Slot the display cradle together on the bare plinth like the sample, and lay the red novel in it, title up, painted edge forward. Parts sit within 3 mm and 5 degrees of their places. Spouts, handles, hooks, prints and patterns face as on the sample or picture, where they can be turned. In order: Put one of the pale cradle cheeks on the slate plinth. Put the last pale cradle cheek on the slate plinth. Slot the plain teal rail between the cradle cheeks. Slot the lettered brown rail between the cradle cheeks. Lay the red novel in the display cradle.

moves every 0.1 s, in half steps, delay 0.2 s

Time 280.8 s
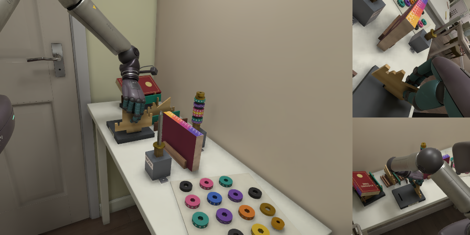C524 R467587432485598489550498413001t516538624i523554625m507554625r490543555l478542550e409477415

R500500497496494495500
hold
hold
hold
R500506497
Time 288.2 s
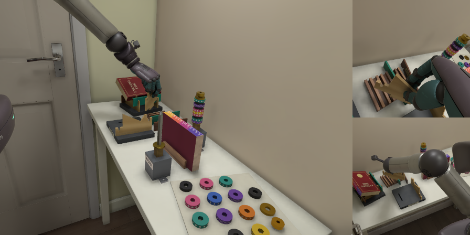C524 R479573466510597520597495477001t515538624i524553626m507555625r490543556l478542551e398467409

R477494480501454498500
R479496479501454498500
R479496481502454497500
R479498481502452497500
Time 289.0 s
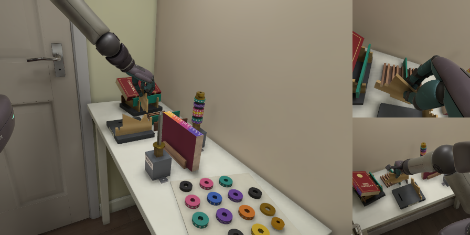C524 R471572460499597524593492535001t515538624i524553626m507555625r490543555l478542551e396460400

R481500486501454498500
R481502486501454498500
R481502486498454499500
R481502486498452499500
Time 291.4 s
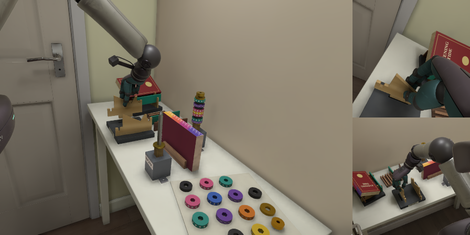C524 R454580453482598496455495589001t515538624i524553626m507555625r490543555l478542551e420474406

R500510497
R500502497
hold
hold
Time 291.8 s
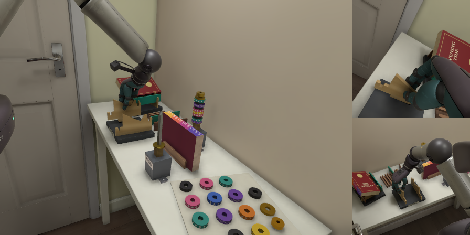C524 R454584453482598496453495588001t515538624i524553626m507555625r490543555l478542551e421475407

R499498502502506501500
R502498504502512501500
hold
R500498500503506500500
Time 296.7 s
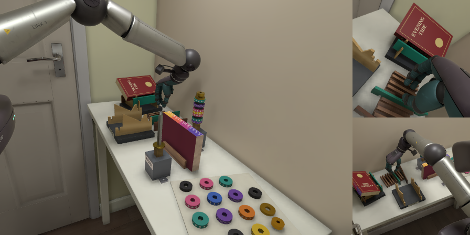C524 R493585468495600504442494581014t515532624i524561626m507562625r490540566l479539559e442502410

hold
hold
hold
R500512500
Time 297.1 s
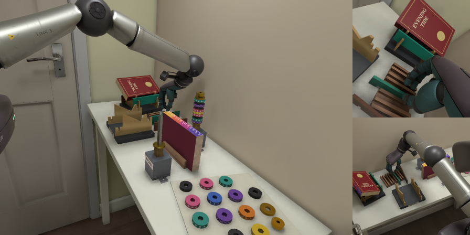C524 R495588468496600504442494581014t515532624i524561626m507562625r490540566l479539559e443505410

R500526503501502498500
R500536503
R500536500t500505500i500494500m500495500
R497528498
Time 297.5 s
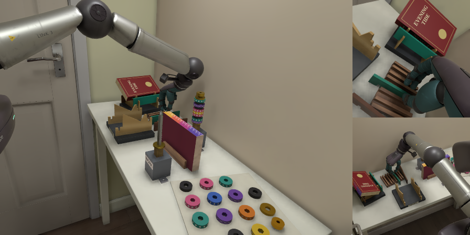C524 R495592469496600505442494581014t515532624i524561626m507562625r490540566l479539559e443507410

R498520496t500505500i500494500m500495500
R498510496t500505500i500494500m500495500
Rt500500499i500497500m500495500
R500500497t500502499i499497499m500499500
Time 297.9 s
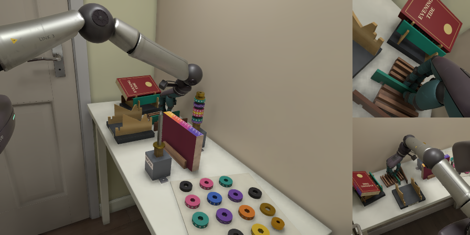C524 R495596469496600505442494581003t515537625i524555626m507556626r490540566l479539559e444509411

Rt501510497i498495498m499498498r500500499l500500499
Rt502518495i498492497m499495497r500500497l501500498
R500496497t502521493i498490496m499492496l501501497
R498482499t502519493r500500497
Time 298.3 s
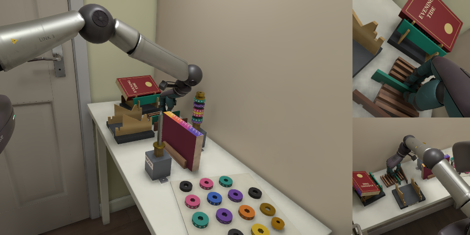C524 R495596469497600505442494582001t515538624i524554626m506555625r490540565l479539558e444509411

R498466499r500500497l501500497
R497458500500504500500i497489496r500500497l500500498
R496462502500510500500r500500497l500500498
R494468505500520500500r500500497l500500498
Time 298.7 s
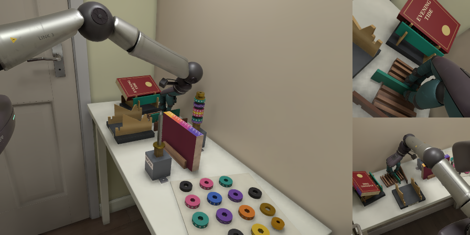C524 R495592469497600505443494582000t515539624i525554626m506555625r490540561l479539555e443507410

R491470506500532500500
R488472506500540500500m500491495r500501498l500501498
R485472504500544500500
R484474501500546500500
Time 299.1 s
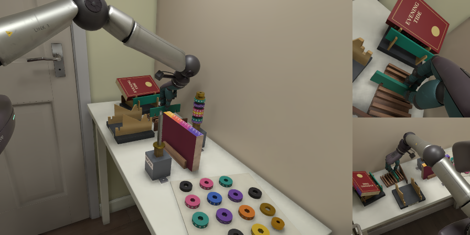C524 R494587470497600505457494590000t514539624i525553626m506555625r490540558l479540553e438498411

R484476498501548498500r499501499l500501499
R482478494501548498500
R482478491500548500500
R481478488500546500500t503518493r500501499l500501500
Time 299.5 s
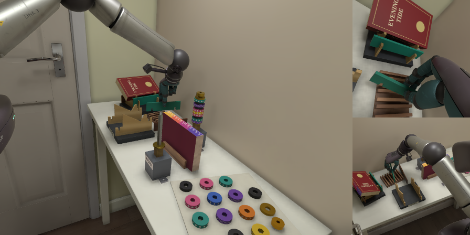C524 R491583471499600506485494599000t514539624i525553626m507555625r490542557l478541551e430488411

R481480486500546500500
R479482484500546500500
R477484480500548500500
R477484477500548500500
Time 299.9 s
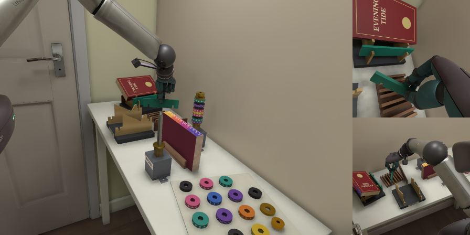C524 R488580469501600506513494599000t515539624i525553626m507555625r490542556l478542551e421479410

R477484475498546499500
R478486473498546499500e452464487
R476488472500546500500
R476490469500546500500
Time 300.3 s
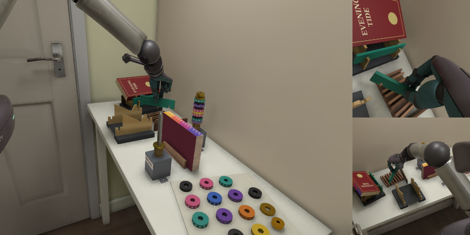C524 R484577465503600505541494591000t515539624i525553626m507555625r490542556l478542551e412472408

R474490465500546500500
R473492462500546500500
R473492459500548500500
R471496455500546500500
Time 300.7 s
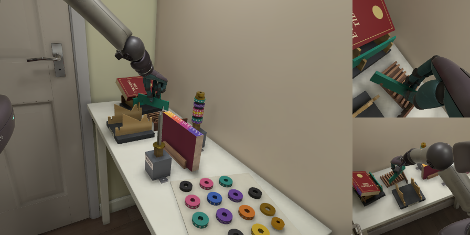C524 R480576460504600505565494576000t515539624i525553626m507555625r490542556l478542551e404466406

R472498454500546500500
R475502456500540500500
R479506464498532499500
R487512475498520499500
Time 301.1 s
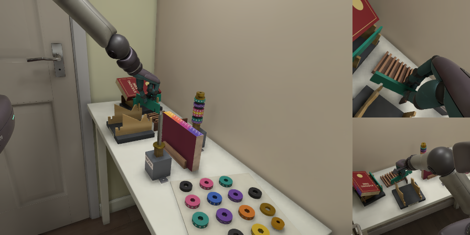C524 R475575452505600504583494555000t515539624i525553626m507555625r490542556l478542551e393464407

R491518486
R497514490
hold
hold
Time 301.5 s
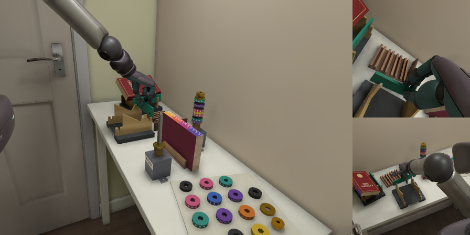C524 R474578449505600503588494547000t515539624i525553626m507555625r490542556l478542551e391465408

hold
hold
R500508500502508501500
R499512504503514502500t504518493r500501499
R498510506502512501500
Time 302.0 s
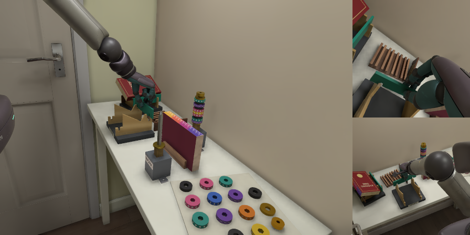C524 R474578449505600503588494547000t515539624i525553626m507555625r490542556l478542551e391465409

hold
hold
hold
hold
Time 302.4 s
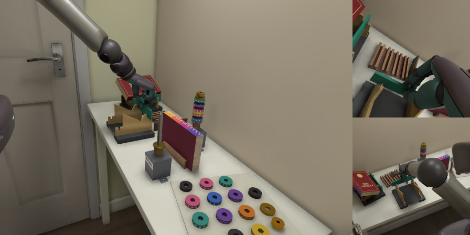C524 R474580450505600503591494541000t515539624i525553626m507555625r490543556l478542551e387469414

R498506496
R498512496
R499516494
R498518496e542488481
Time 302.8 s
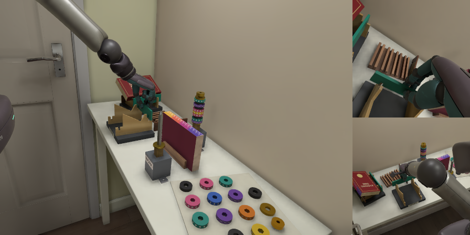C524 R473580450505600503591494541000t515539624i525553626m507555625r490543556l478542551e388469413

R499522494e564482468
R498520496e578478454
R498510499e564482458
R500502500501500498500e537490475
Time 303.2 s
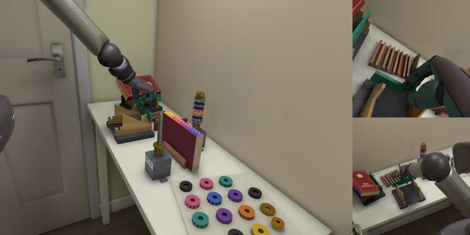C524 R474584450505600503591495541000t515539624i525553626m507555625r490543556l478542551e398466408

Re512498491
R498498499
hold
hold
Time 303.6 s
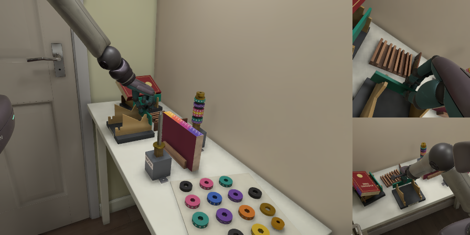C524 R474585450505600503591494541000t515539624i525553626m507555625r490543556l478542551e402465404

R500504497500500503500t504522490i496488494m498490495
R498508499t505529486i495484492m498487493
R498512499500500503500t505530485
R500514497m499486493
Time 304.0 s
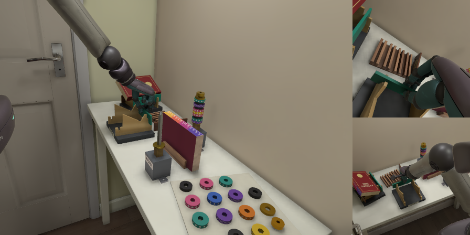C524 R474585450504600503591495541000t515539624i524553626m506555625r490543556l478542551e402465405

hold
hold
hold
hold
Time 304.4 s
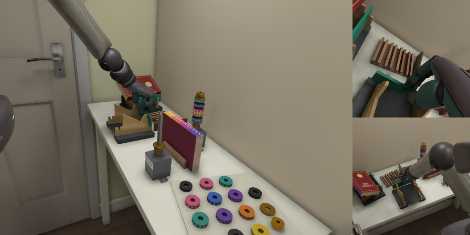C524 R473586450504600503591495541000t514540624i522553626m505555625r490543556l478542551e404465404

R498502496t503515495i499491497m500493497
R498498496t501500500i500499500m500499500
R498496496t500498500i500502500m500502500
Rt500496500i500504500m500504500
Rt500495499i500507499m500506499r500499502l500499501
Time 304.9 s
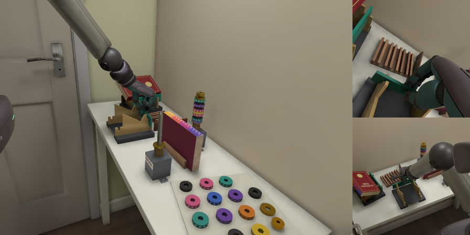C524 R473586450504600503591495541003t514537624i522555626m505556625r490543556l478542551e403465405

Rt501495500m500506500r500496503l501498505
Rt501497500i501504499m501502500r500499505l500499503
R500496497i501501500r500499503l501498503
R500482497r500501505l501498503e496492492
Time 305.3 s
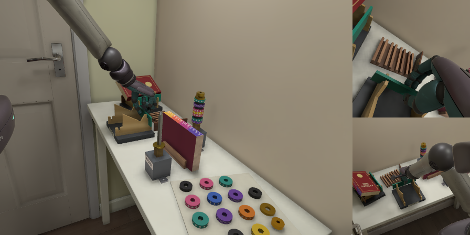C524 R473586450504600503591495541015t515532624i523561625m506562625r490540559l478540555e403465405

R500466497e506480469
R501462498500502500500r500501503e517476458
R504466498500506500500r500500502l500500502e524480458
R507480500502516501500
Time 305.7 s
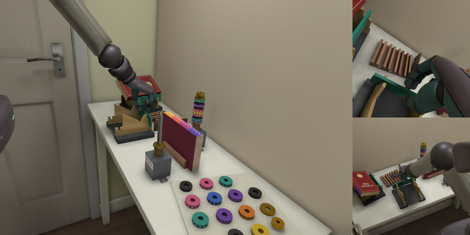C524 R474582450504600503591495541014t515532624i523561625m506561625r490541564l479538557e403463401

R514490501503528502500
R520500503503538502500r500499501l500501501
R525502504503542502500
R526504505503546502500
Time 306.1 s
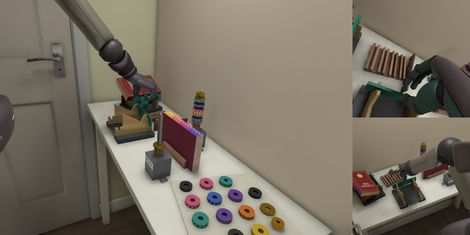C524 R476579451503600504596496527014t515532624i523561625m506561625r490541565l478539559e407462398

R526504505505546504500
R528506503505546504500
R530506503504546501500
R529506505504546501500
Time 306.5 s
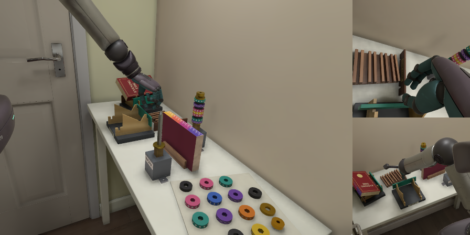C524 R481581452502600506600498500014t515532624i523561625m506561625r490540566l478539560e410465402

R531506506504546501500
R531506506504546501500
R532508504504546501500
R531508506506546499500
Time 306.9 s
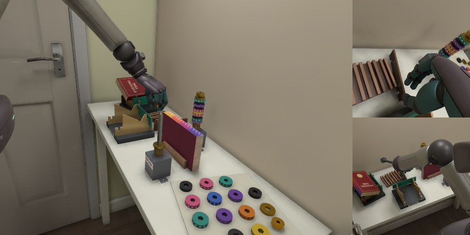C524 R487582453504600507596499472014t515532624i523561625m506561625r490540566l478539560e413471407

R532506504506548499500e528540526
R532506504504548498500
R532508504504546498500
R534508505506546499500
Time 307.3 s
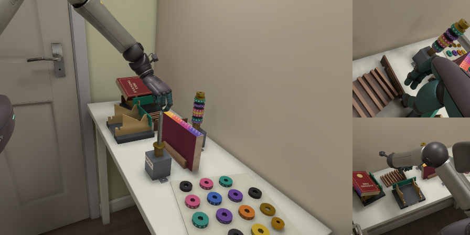C524 R493583454506599509584500445014t515532624i523561625m506561625r490540566l478539560e417477411

R534508505506546499500
R535508507504546498500
R534510505504546498500
R532510504504542498500
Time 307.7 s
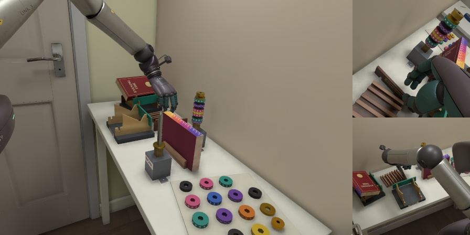C524 R499585456510599509565501424014t515532624i523561625m506561625r490540566l478539560e422486416

R530510503504538498500
R522512501502526497500
R512514501501516498500
hold
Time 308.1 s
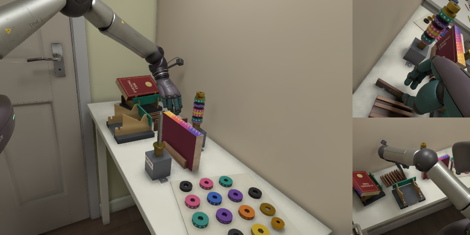C524 R504587457513599508545502411014t515532624i523561625m506561625r490540566l478539560e427496419

R501504498
hold
hold
hold
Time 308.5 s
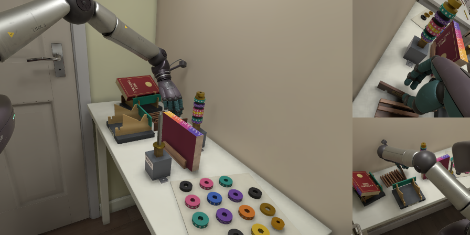C524 R505589457513599508543502410014t515532624i523561625m506561625r490540566l478539560e428498420

R501512498
R501526498503500500500
R501538498
R500536497t500504500i500496500m500496500
R500530497
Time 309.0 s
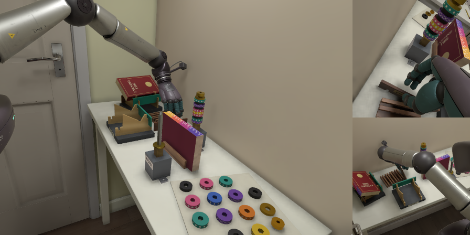C524 R505593457514599509543502410014t515532624i523561625m506561625r490540566l478539560e429500420

R500520497t500504500i500495500m500496500
Rt500503500i500495500m500496500
R500504497t500503500i500495500m500496500
Rt500502500i500495500m500495500
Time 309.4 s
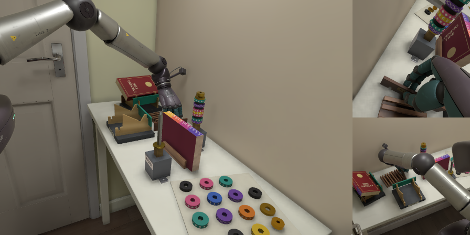C524 R505597457514599509543503410005t515536624i523556625m507556625r490540566l478539560e429503421

Rt500503499i500498499m500499499
R498500499t501511496i499496498m499497498r500500498l501500498
R498498499t502518493i498494496m499495496r500500497
R498482499t502518493i498492496m499493496r500500497l501500497
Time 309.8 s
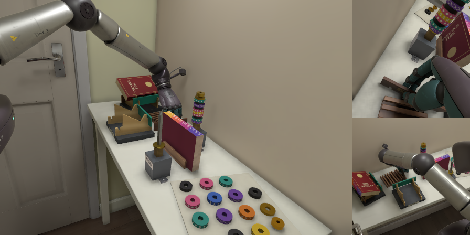C524 R506597457514599509543503410002t515537624i524554625m506555625r490540566l479539559e429503421

R500462497i498491497r500500497
R499438494t502516494i498491497m500492496r500500497l501500498
R497420488501496498500r500500497l500500498
R495402476501490496500r500500497l500500498e480422467
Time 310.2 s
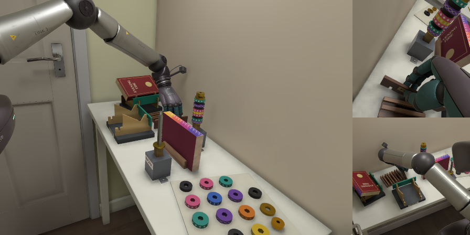C524 R506592457514599509543503410001t515539623i523554625m506555624r490540562l479539556e428500420

R492388464502484494500
R489384449502476491500r500501497l500501498
R483388440502470491500
R477396435501464488500
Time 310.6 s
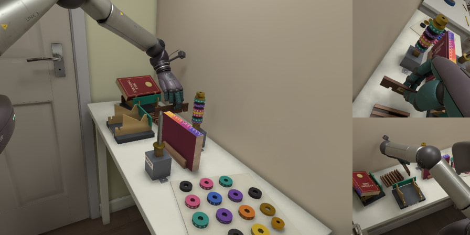C524 R505574452516598512550502414001t515539623i523554625m507555624r491540559l479540554e423484413

R472406434500460487500r499501499l500501498
R468416436498458489500
R465424441497456490500
R463434447497456490500r500502499
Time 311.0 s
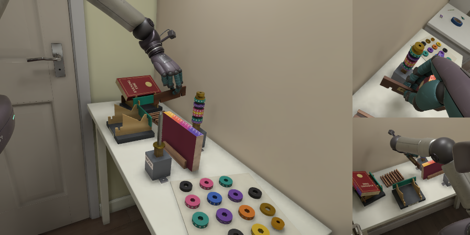C524 R500557441520597516569498428001t515539623i523554625m507555624r490541557l478541551e411465399

R459440451496456492500
R456448459496456492500
R452452464495456494500
R450460470494456495500
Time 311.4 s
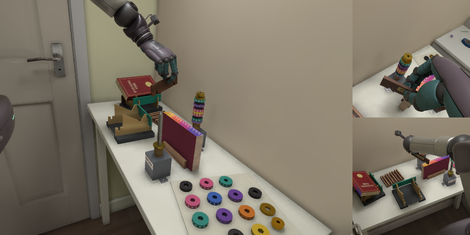C524 R493546433520596519586492449001t515539623i523554625m507555624r490543556l478541551e401454384

R447464475494456498500
R444470481494456498500
R444474485493456500500
R439482491492456501500
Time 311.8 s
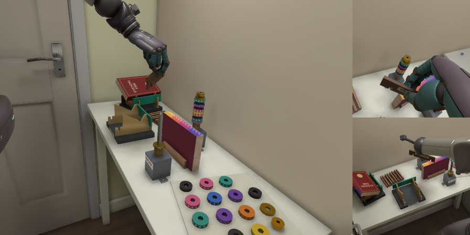C524 R484540429517596521596489475001t515539623i523554625m507555624r490543556l478541551e392448371

R437490497493456502500
R433498502494456505500
R431508508492456507500
R428520516492456507500
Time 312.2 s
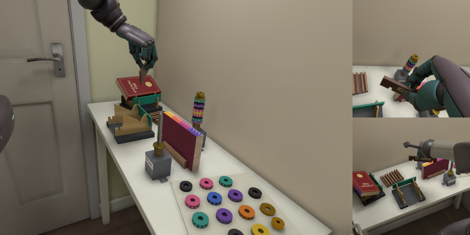C524 R473538429510597520599489502001t515539623i523554625m507555624r490543556l478541551e386446361

R426534522493458510500
R425554529494460511500
R426574532494462511500
R435592533496466509500
